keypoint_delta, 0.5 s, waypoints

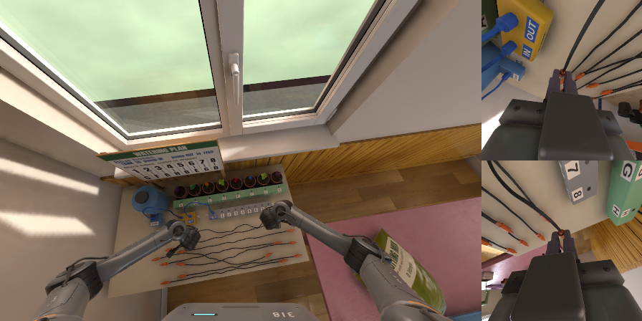R 204 921 75, 39 91 13, 3 -16 99, 11. L -296 939 -31, -41 91 -2, 47 19 -86, 11. Base. Head 0 66. Camera 1018, 0 91 41, 100 0 0

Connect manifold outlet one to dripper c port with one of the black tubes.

R455458501434515520441517498 L498464499552513551555516525 B500500500
